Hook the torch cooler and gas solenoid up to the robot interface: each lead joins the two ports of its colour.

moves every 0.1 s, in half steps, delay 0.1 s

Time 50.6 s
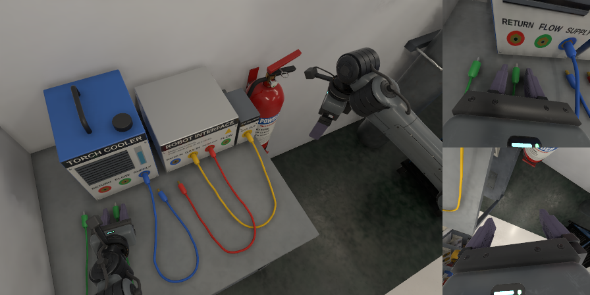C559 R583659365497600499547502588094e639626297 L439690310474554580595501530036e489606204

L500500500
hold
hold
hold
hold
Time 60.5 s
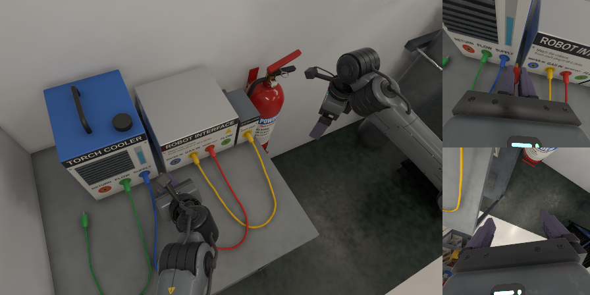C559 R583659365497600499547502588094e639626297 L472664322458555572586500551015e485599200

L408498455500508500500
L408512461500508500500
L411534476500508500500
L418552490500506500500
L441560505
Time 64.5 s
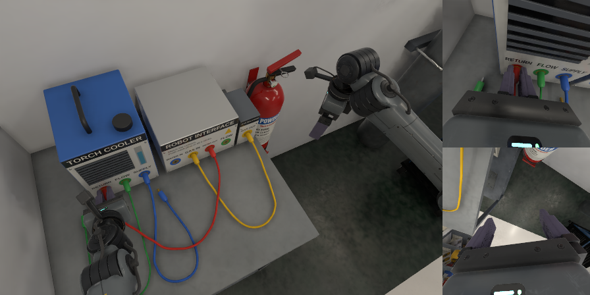C559 R583659365497600499547502588094e639626297 L433680319464556575590500543015e488603208

hold
hold
hold
hold
L511476478
L528452459502500500500
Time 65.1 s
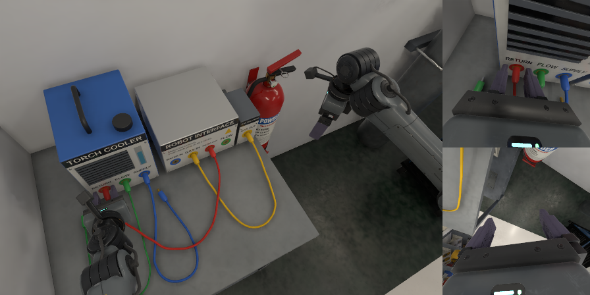C559 R584659365497600499547502588094e639626297 L435677318464555575590500543036e487601205

L549454456502496500500
L576470470500492500500
L595488486500488500500
L602500494502484500500
L603506496502484500500
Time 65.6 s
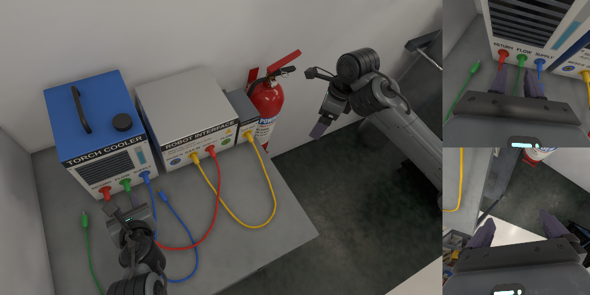C559 R583659365497600499547502588094e639626297 L456671310457555572586500552036e485597191

L599508497500486500500
L589506497500488500500
L576504498500488500500
L556504498500492500500
L537502500500494500500
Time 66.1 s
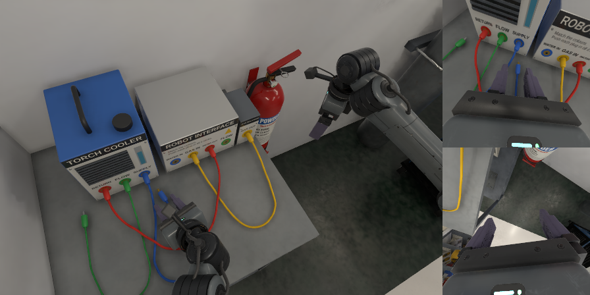C559 R583659365497600499547502588094e639626297 L477672309449555567580500561036e487602193

L516500500
hold
hold
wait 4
L489520514500502500485
L477542528
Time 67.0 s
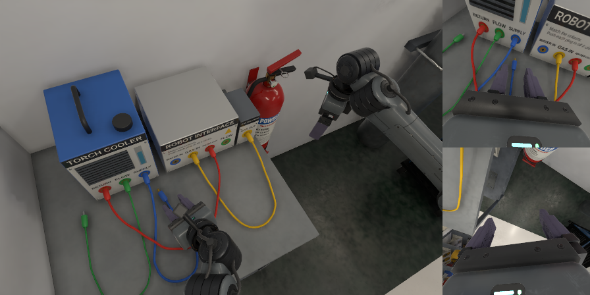C559 R583659365497600499547502588094e639626297 L480673309448555566578500562036e488605195

L472556535
L469558538500502500500
L471550537
L474538533
L482526525
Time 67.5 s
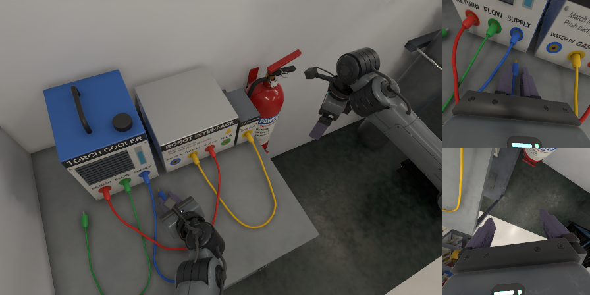C559 R583659365497600499547502588094e639626297 L473686318449555566579500561021e492611204

L489516514
L493508505
L498502502
hold
L502498500500500500479
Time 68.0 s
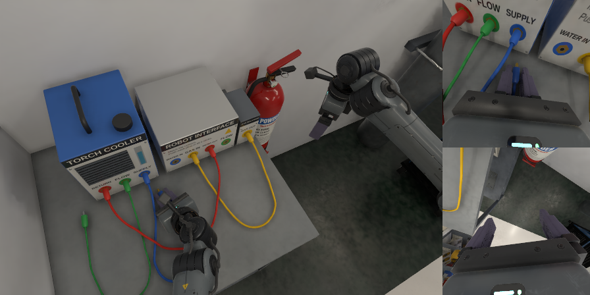C559 R583659365497600499547502588094e639626297 L470690322449555566579500561021e495614208

L500500500
hold
hold
hold
hold
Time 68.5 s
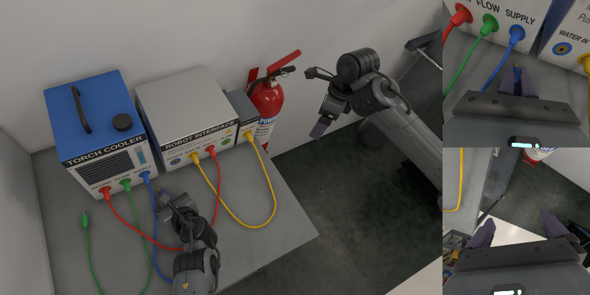C559 R583659365497600499547502588094e639626297 L470690322449555566579500561015e495614208

hold
hold
L510470490
L522440482
L533424483500504500500
L544424497500512500500
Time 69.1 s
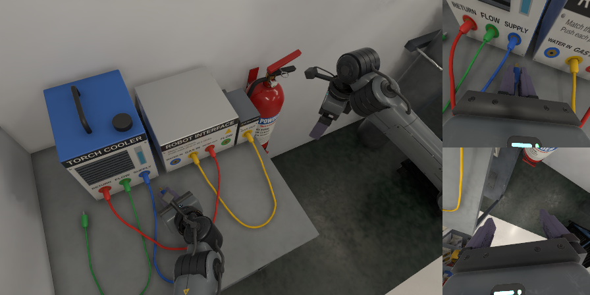C559 R583659365497600499547503588094e639626297 L475679319450555567580500560015e491609202

L549450536500522500500e489478506
L548486568500528500500e502498537
L531516572500524500500
L507532559500514500500
L494530538
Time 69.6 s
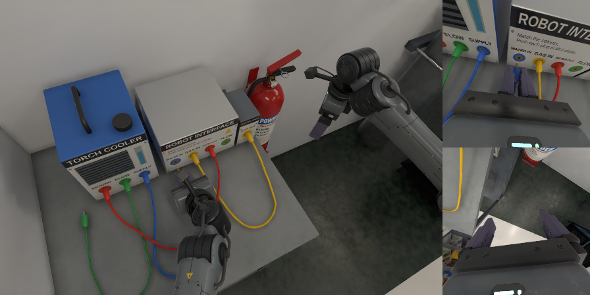C559 R584659365497600499547502588094e639626297 L484676334464555575590500543015e492609211

L491522521
L494512509
hold
hold
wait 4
L496500507
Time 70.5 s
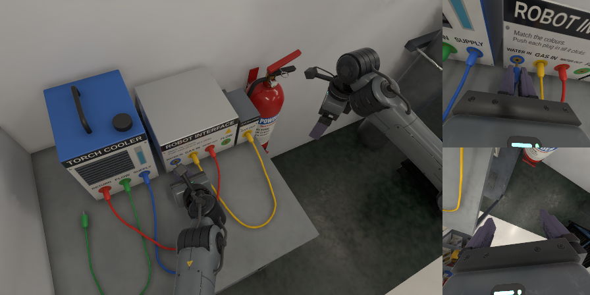C559 R583659365497600499547502588094e639626297 L483680337464555576590500543015e494610214

L493498515
L492498519
L492498519
L490498518
L489498522
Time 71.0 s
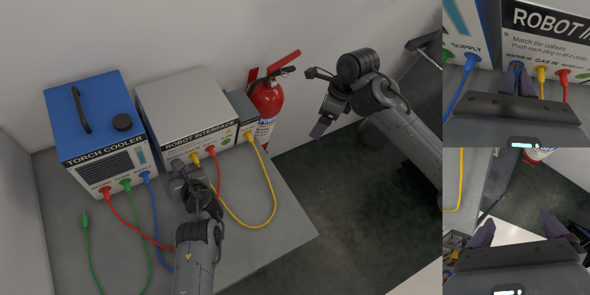C559 R583659365497600499547502588094e639626297 L481679340464555575590500543015e495611217

L489496522
L487496524
hold
hold
L494496507
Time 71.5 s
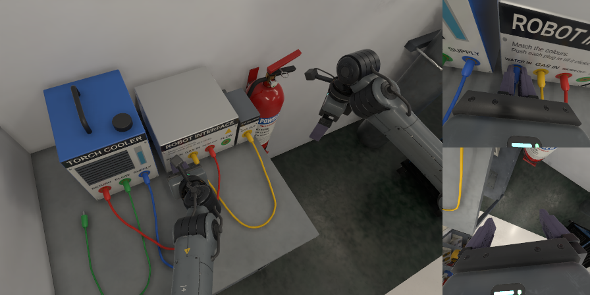C559 R584659364497600499547503588094e639626297 L480680342464556575590500543015e495611219

L500498498
L501498496
hold
hold
L500500500500500500500
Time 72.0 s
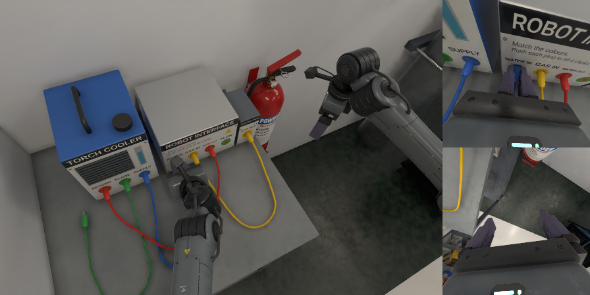C559 R583659365497600499547502588094e639626297 L480680342464555575590500543015e495611218

hold
L500500498
hold
L500500500
hold
hold
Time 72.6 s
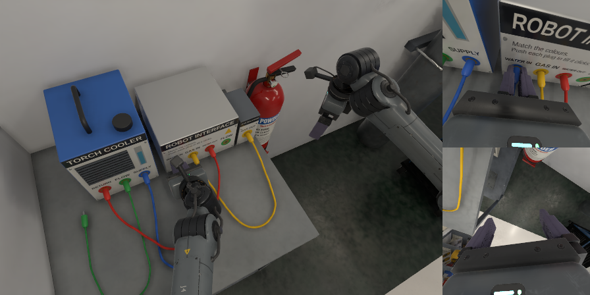C559 R583659365497600499547502588094e639626297 L480680342464555575590500543015e495611218

hold
L500500500500500500522
hold
hold
hold
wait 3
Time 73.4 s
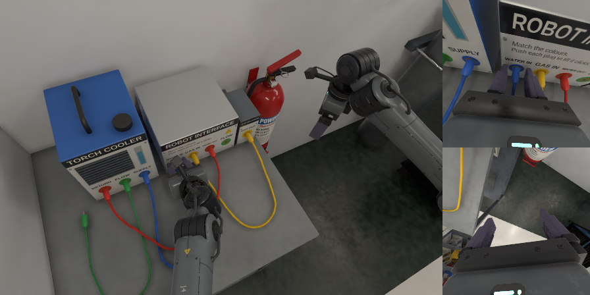C559 R583659365497600499547502588094e639626297 L480680342464555575590500543037e495611218

hold
L511476480
L516456456
L493456439
L466468433502502500500
L441484434502504500500
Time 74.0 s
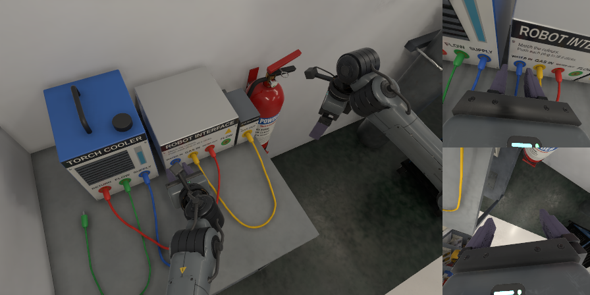C559 R583659365497600499547502588094e639626297 L480671332464555576590500543037e490607209

L426498438500506498500
L421502439
L421504439500504500500
L421504439
L419504439502504500500
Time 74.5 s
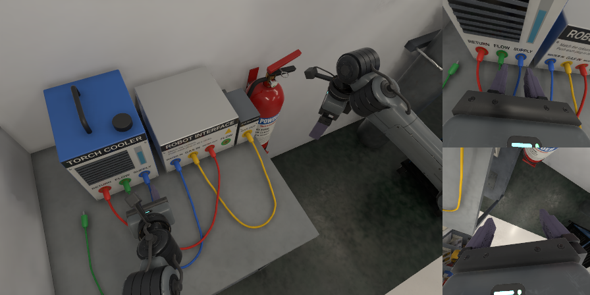C559 R583659365497600499547502588094e639626297 L457671313467554577592500539037e485597192

L419502439502506500500
L419502439
L421502441500504500500
L423504442500504500500
L432504448
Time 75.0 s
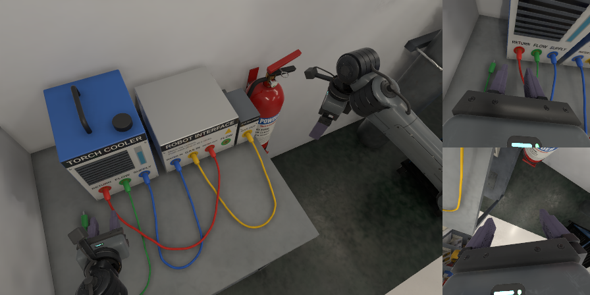C559 R583659365497600499547502588094e639626297 L435672296471554579594499535037e484592184

L442502456500502500500
L458502468
L470502477500502500500
L486502489
hold
